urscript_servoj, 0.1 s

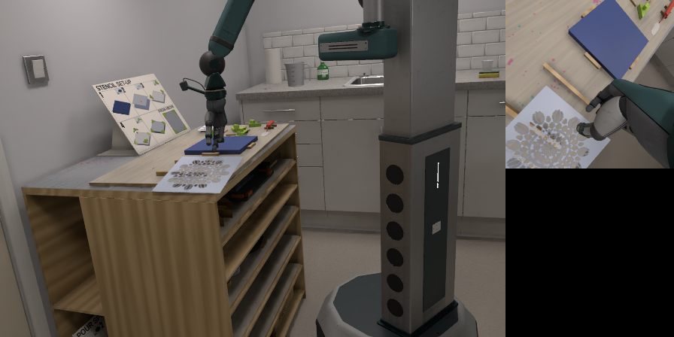R joints -68 63 86 31 124, 258 533 931, -34 50 -80, 45 -66 -60, 16, tips 15 25 124, 15 69 125, 7 44 74. Torso joints 842. Base. Camera -869 1216 1227, 77 -57 -28, -61 -79 -9
servoj([-1.1797, 1.0922, 1.4966, 0.5482, 2.1555])
rq_move(213)
set_thumb([0.015, 0.025, 0.124])
set_index([0.015, 0.069, 0.125])
set_middle([0.007, 0.044, 0.074])
set_torso([0.842])
set_base([0.000, 0.000, 0.0000])

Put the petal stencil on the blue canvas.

servoj([-1.1892, 1.1488, 1.4519, 0.5355, 2.1645])
rq_move(212)
set_thumb([0.015, 0.026, 0.124])
set_index([0.015, 0.068, 0.125])
set_base([0.000, 0.000, 0.0002])
